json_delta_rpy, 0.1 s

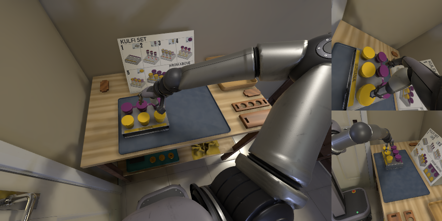R 456 -75 977, 1 0 -100, 74 67 1, 76, tips 13 -5 105, 20 84 106, 5 84 106, -9 34 56. Base. Head -19 55. Camera 119 -25 1425, 54 -19 -82, -33 -94 0

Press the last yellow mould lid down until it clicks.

{"arm": {"position": {"x": -6.3, "y": -22.6, "z": 6.3}}}
